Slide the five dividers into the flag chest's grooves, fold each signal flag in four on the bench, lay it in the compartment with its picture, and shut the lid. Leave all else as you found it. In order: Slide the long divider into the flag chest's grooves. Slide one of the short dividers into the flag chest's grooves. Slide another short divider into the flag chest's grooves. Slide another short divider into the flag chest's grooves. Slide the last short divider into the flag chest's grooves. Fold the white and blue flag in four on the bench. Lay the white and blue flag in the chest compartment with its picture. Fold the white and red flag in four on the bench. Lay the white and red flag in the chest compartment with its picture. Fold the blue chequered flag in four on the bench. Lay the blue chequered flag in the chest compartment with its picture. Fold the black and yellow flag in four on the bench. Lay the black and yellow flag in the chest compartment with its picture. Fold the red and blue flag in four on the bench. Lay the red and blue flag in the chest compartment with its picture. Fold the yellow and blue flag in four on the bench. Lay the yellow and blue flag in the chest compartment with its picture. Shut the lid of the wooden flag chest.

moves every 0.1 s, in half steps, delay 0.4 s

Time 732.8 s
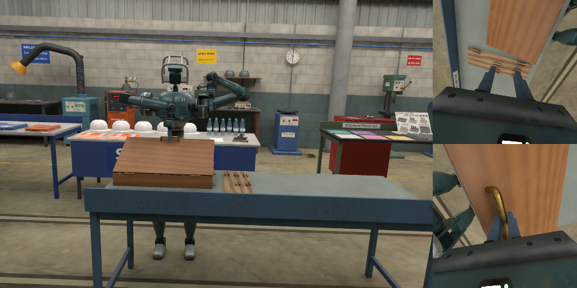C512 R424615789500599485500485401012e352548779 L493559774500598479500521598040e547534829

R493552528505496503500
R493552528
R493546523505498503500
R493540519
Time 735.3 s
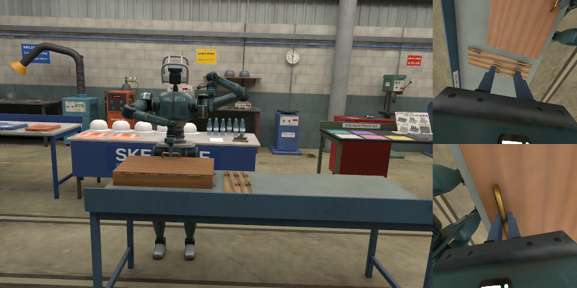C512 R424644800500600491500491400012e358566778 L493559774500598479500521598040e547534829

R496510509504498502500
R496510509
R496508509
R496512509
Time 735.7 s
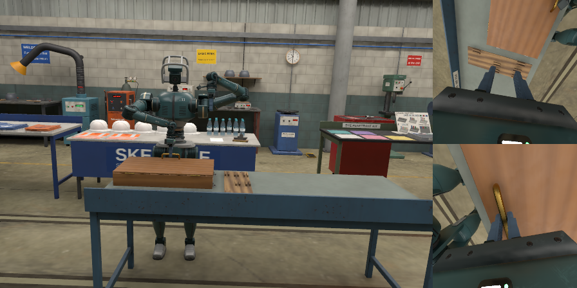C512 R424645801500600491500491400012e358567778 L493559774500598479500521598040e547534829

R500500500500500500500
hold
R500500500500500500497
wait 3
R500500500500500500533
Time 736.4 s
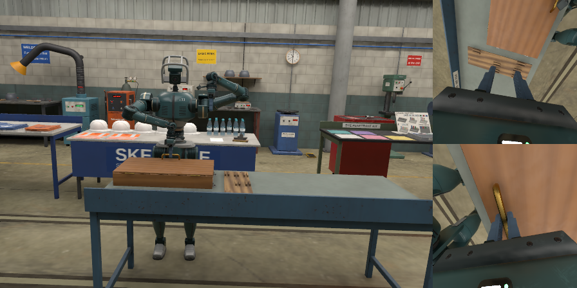C512 R423646801500600491500491400012e358568778 L493559774500598479500521598040e547534829

hold
hold
hold
hold
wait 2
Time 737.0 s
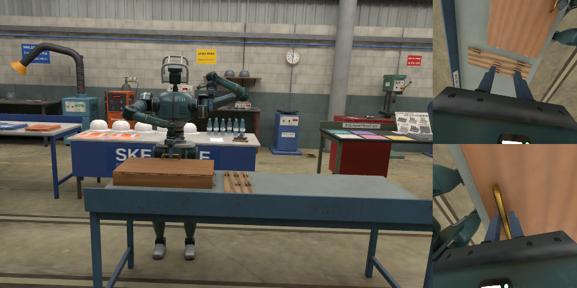C512 R423646801500600491500491400025e358568778 L493559774500598479500521598040e547534829

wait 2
R499492502
R499482502
R501468503
R500454504
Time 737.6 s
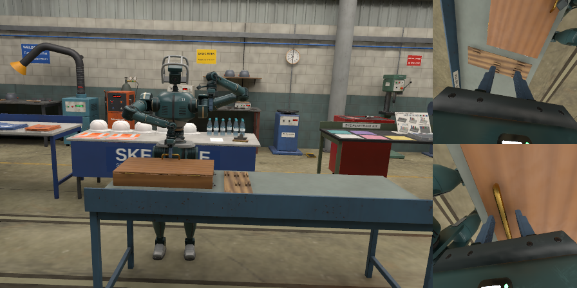C512 R424646801500600491500491400045e358568778 L493559774500598479500521598040e547534829

R496440503
R492430503
R487424500
R478424496497498501500
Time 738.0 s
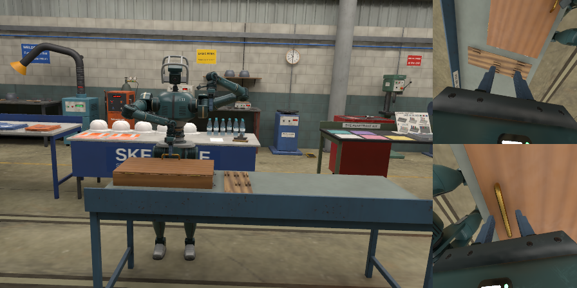C512 R424641801500600491500491400045e358566778 L493559774500598479500521598040e547534829

R469426491
R465428490497500501500e455448516
R466430488
R464430487497500501500
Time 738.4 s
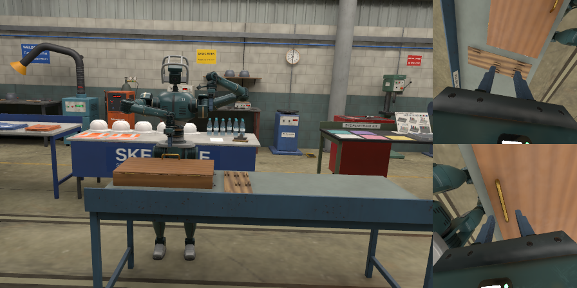C512 R421625802500600491500491400045e354557778 L493559774500598479500521598040e547534829

R468438489497500501500
R471446490497500501500
R479458492
R485470495
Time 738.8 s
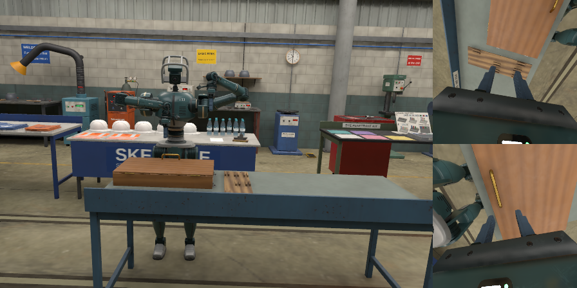C512 R413607799500599488500488401045e342544783 L493559774500598479500521598040e547534829

R490482497
hold
hold
hold
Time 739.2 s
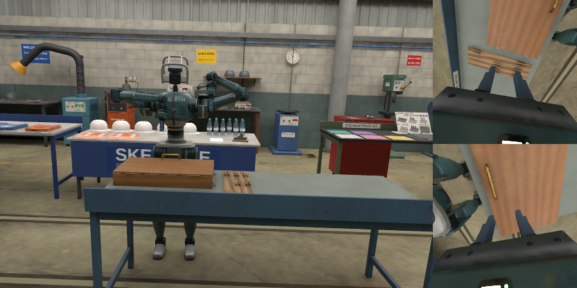C512 R408598797500599487500487401045e335540786 L493559774500598479500521598040e547534829

hold
hold
hold
hold
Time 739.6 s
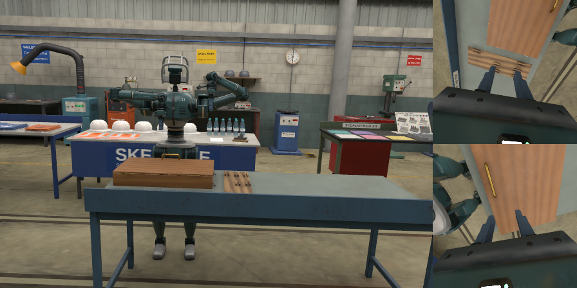C512 R407597797500599487500487401045e334539787 L493559774500598479500521598040e547534829

hold
hold
hold
hold
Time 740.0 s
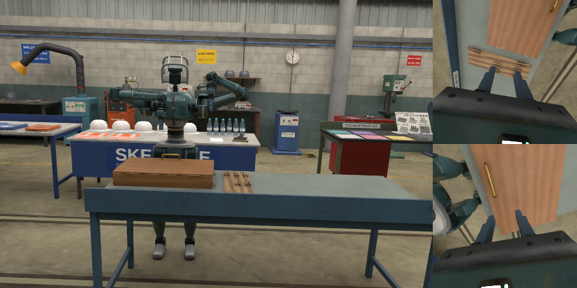C512 R407597797500599487500487401045e335539787 L493559774500598479500521598040e547534829

hold
hold
hold
hold
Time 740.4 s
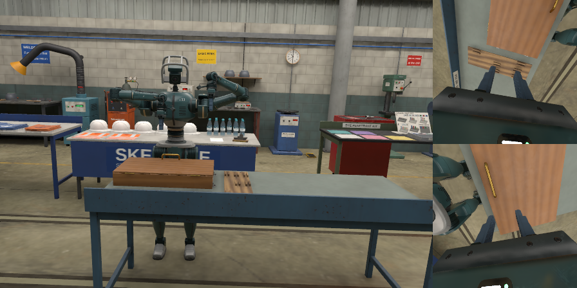C512 R407597797500599487500487401045e335539787 L493559774500598479500521598040e547534829

done
